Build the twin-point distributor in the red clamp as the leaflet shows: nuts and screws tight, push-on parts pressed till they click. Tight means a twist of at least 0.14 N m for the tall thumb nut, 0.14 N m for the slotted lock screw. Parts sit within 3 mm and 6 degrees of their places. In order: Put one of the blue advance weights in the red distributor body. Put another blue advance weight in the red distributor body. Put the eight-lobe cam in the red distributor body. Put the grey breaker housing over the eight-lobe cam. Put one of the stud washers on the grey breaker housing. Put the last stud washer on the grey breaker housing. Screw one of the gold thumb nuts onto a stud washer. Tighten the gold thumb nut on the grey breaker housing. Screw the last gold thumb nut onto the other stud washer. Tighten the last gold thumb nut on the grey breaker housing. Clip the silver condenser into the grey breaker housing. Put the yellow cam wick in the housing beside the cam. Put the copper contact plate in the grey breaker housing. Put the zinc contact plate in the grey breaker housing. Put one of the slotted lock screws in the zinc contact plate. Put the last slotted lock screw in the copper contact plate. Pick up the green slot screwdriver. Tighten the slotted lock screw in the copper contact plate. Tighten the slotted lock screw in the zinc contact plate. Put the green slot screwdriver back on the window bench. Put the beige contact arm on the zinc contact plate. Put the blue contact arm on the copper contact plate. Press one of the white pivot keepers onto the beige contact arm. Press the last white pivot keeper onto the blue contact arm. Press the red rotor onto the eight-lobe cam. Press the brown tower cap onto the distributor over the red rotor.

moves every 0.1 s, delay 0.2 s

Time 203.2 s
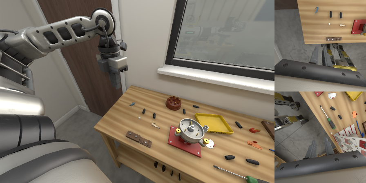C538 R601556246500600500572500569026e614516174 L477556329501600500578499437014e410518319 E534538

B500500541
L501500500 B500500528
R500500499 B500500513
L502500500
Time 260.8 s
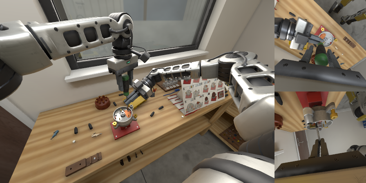C538 R484581331426543448558500418006e580530322 L487558332500600500444500417046e441512276 E473538

L500499500500446500500
L500500500500446499500
L500500500500446499500
L500499500500446500500
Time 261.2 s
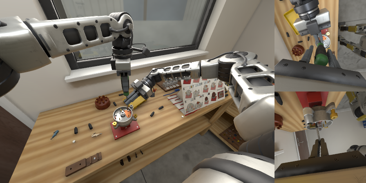C538 R484581331426543448558500418006e580531322 L487558332500600500518500402046e442510276 E473538

L500499499499447500500
L500500499500447500500e502492498
L500500500500446500500
L500499500500446500500
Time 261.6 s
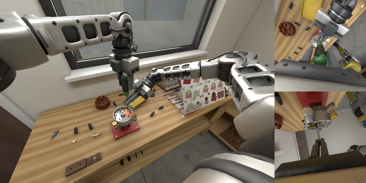C538 R484581331426543448558500418006e580531322 L487558332501600500582499443046e442509276 E473538

L500500500500446500500
L500500500500446500500
L500499500500447500500
L500500500499447500500
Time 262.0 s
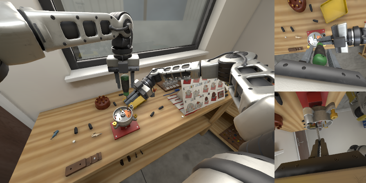C538 R484581331426543448558500418006e580531322 L486558332500600500598500518046e443506275 E473538

L500500500500446500500
L500500500500450500500
L500499499500468500500
hold
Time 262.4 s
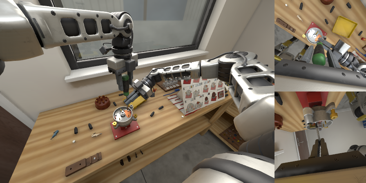C538 R484581330426543448558500418006e580531321 L486558332500600500557500582046e444504274 E473538

L500500500500498500500
L500500500500500500460
L500500500500500500460
L501500500500500500460
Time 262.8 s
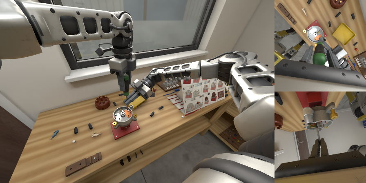C538 R484581331426543448558500418006e580531322 L486558332500600500540500592046e444503274 E473538

hold
L500500500500504500500
L500501500500523499500
L500501500500543499500
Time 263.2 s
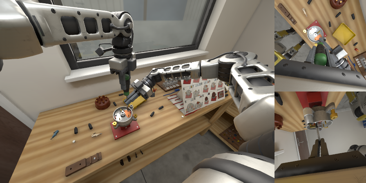C538 R484581331426543448558500418006e580531321 L486558332500600500540500592029e445503274 E473538

L500502500500552500500
L501502500500554500500
L500502500500555500500
L500502499500555499500
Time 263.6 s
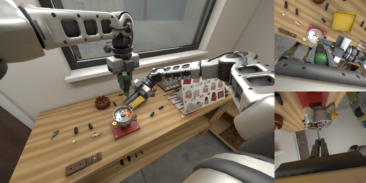C538 R484581331426543448557500418006e580530322 L486558332500600500585500553029e444505274 E473538

L500502499500555499500
L500502500500556500500
L500502500500555500500
L500502500500555500500
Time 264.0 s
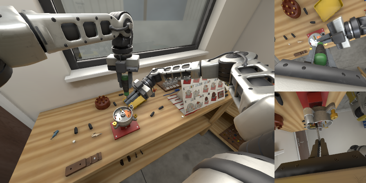C538 R484581331426543448557500418006e580530321 L487558332500600500597500476029e443507275 E473538

L500502500500555499500
L500502500500555499500e498502501
L500502500500555500500
L500502500500555500500
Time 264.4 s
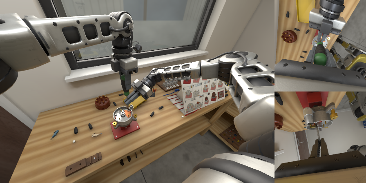C538 R484581331426543448557500418006e580530322 L486558332500600500551500414029e442509276 E473538

L500502500500555500500
L500502500500555500500
L500503500500555500500
L500503500500555500500
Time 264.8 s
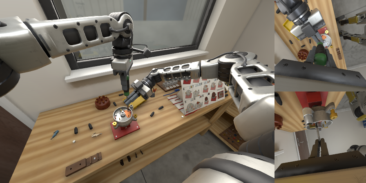C538 R484582330426543448558500418006e580531322 L487558332500600500474500403029e442511276 E473538

L500503500500555500500
L500503500500555500500
L500503501499555500500
L500503501499555500500
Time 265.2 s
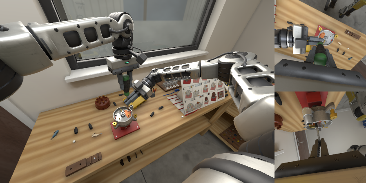C538 R484582330426543448558500418006e580531322 L487558332500600501413500451029e441512277 E473538

L500503500500555500500
L500503500500552499500
L500503500500533499500
L500503500500513500500
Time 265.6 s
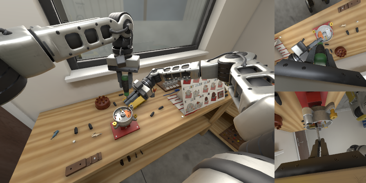C538 R484582330426543448558500418006e580531322 L487558332500600500404500527029e441514277 E473538

hold
hold
L500503501499500500517
hold
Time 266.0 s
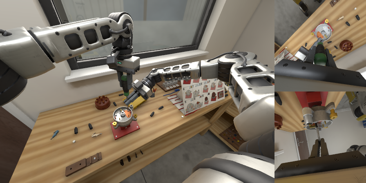C538 R484582330426543448558500418006e580531322 L487558332500600500411500546029e441514277 E473538

L500503500500500500500
hold
L499499500500496500500
L500499500500478500500
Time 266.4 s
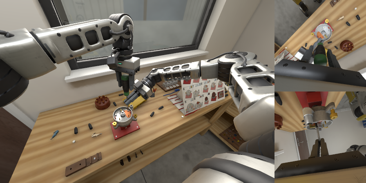C538 R484582330426543448558500418006e580531322 L487559332500600500411500546046e441515277 E473538

L500500500500459500500
L500500500500449500500
L500500500500446499500
L501499500500446499500
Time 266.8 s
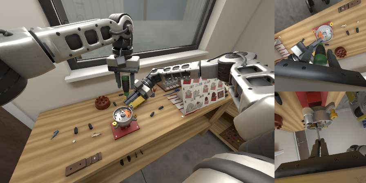C538 R484582330426543448558500418006e580531322 L486559332500600500400500508046e441514277 E473538

L500499500500446500500
L500500500500447500500
L500500500500447500500
L500500500500446500500e501493498
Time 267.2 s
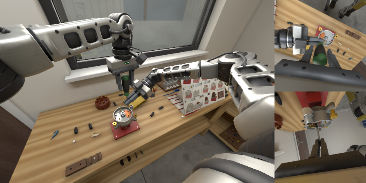C538 R484582330426543448558500418006e580531322 L487558332500600500424500435046e441513277 E473538

L500500500500446500500
L500499500499446500500
L500500500499446500500
L500500500500446500500
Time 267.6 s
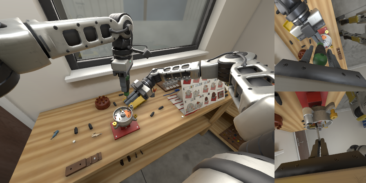C538 R484582330426543448558500418006e580531322 L486559332500600500493500400046e441511276 E473538

L500500500500447500500
L500499500500447500500
L500499500500446500500
L500500500500446500500
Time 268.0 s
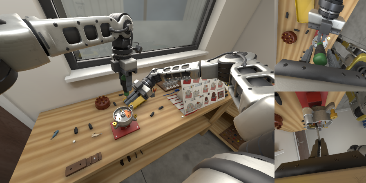C538 R484582330426543448558500418006e580531322 L486558332500600500565500424046e442509276 E473538

L500500500500446500500
L500500500500446500500
L500500500500447500500
L500500500500447500500
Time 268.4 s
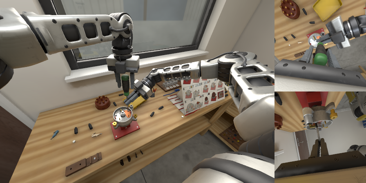C538 R484582330426543448558500418006e580531322 L487558332500600500600500493046e442508275 E473538

L500500500500446500500
L500499499500446500500e504491497
L500499499500450500500
L500500500500468500500
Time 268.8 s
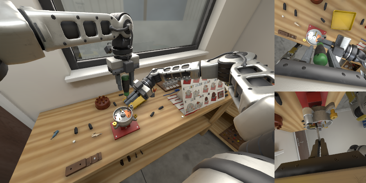C538 R484582330426543448558500418006e580531322 L486558332500600500576500565046e443506275 E473538

hold
hold
L500500500500500500460
L500499500500500500460
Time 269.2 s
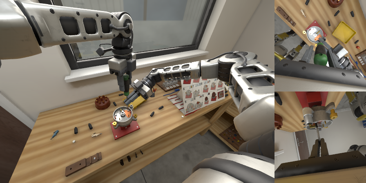C538 R484581330426543448558500418006e580531322 L486558332500600500546500589046e444503274 E473538

L500500500500500500460
hold
L500500500500504500500
L500500500500522500500
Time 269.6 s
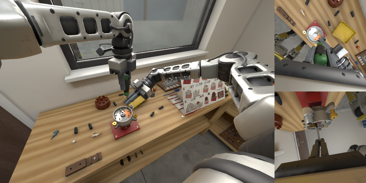C538 R484581330426543448558500418006e580531322 L486558332500600500546500589033e444503274 E473538

L500501500500542500500
L500501500500552500500
L500502500500554500500
L500502500500554500500
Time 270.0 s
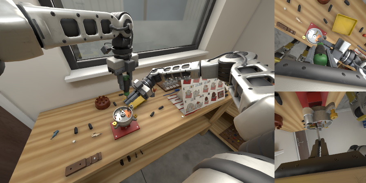C538 R484581330426543448558500418006e580531322 L486558332500600500577500564033e444504274 E473538

L500502500500554500500
L500502500500554500500
L500502500500554500500
L500502500500554500500
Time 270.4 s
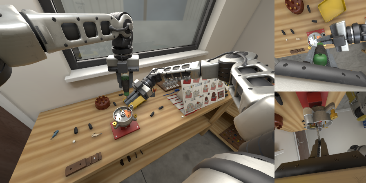C538 R484581331426543448557500418006e580530322 L487558332500600500600500491033e443507275 E473538

L500502500500554500500
L500502500500554500500
L500502500500555500500
L500502500500555500500
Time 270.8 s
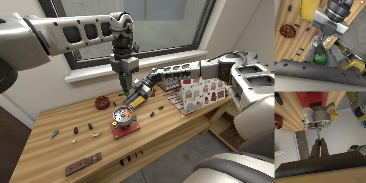C538 R484581331426543448557500418006e580530322 L487558332500600500564500423033e442509276 E473538

L500502500500554499500
L500502500500554499500
L500502500500554499500
L500502500501554500500
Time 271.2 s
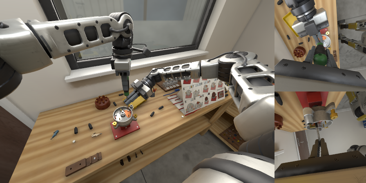C538 R484581331426543448557500418006e580531322 L487558332500600500491500400033e442511276 E473538

L500502500500554500500
L500502500500554500500
L500502500500555499500
L500502500500555499500
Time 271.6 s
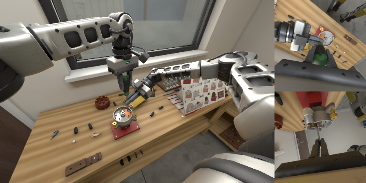C538 R484581331426543448557500418006e580531322 L486558332500600500423500436033e441513277 E473538

L500502500500554500500
L501502500500554500500
L501502500500551500500
L501502500500533500500
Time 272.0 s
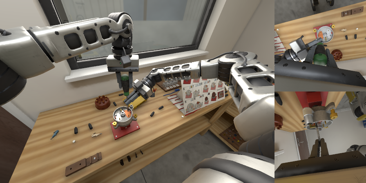C538 R484581331426543448557500418006e580531322 L486558332500600500400500510033e441514277 E473538

hold
hold
hold
L500502500500500499513
